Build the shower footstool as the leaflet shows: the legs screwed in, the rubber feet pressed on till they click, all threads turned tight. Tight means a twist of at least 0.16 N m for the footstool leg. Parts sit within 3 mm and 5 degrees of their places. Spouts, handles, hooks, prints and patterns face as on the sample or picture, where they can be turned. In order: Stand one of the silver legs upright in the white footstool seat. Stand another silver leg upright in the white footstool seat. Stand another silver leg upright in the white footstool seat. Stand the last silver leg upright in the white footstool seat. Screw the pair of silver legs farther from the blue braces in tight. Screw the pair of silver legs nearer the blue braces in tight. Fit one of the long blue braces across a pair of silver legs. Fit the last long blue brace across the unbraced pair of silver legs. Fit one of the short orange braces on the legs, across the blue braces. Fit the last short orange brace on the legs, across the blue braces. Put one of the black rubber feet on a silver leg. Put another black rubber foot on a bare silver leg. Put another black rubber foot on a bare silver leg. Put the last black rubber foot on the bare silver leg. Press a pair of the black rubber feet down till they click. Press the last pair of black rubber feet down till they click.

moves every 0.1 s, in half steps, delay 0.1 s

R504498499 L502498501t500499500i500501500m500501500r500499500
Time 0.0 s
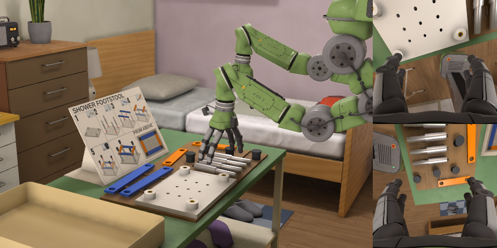C517 R552625744489599498415492553126t518426647i518574647m482574647r482426647e625585712 L531645649496600505572499569126t518574647i518426647m482426647r482574647e601610619

R513498497501500502500t500506500i500494500m500494500r500506500 L497498503500502500500t500494500i500506500m500506500r500494500
R527500493503502505500t500512500i500489500m500489500r500511500 L487498511500504500500t500488500i500512500m500512500r500488500
R549502488506502508500t500511500i500489500m500489500r500511500 L478500519499512502500t500489500i500512500m500512500r500488500
R573506482510502511500t500509499i500489499m500489499r500511499 L473500530499520502500t500491500i500511500m500511500r500489500
R594510475513504514500t500506500i500489500m500489500r500511500 L481500534499528502500t500494500i500511500m500511500r500489500
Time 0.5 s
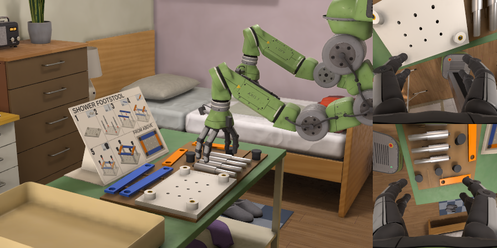C517 R557625743486599501416488553111t518437647i518564647m482564647r482436647e631590710 L528645651496600505575499566111t518563647i518437647m482437647r482563647e598610621

R600514473513504514500t500505500i500489500m500489500r500511500 L491502533498534501500t500495500i500511500m500511500r500489500
R603518471512504516500t500505500i500488500m500488500r500512500 L502502532497538503500t500495500i500511500m500511500r500489500e490496514
R602524473512504516500t500507500i500489500m500489500r500511500e559538472 L504502530499538504500t500493500i500511500m500511500r500489500e495494511
R598526474513504514500t500508500i500489500m500489500r500511500 L506504531499538502500t500492500i500511500m500511500r500489500
R592530475512504516500t500508500i500488500m500488500r500512500e606556445 L504504530499536502500t500492500i500511500m500511500r500489500e494500507
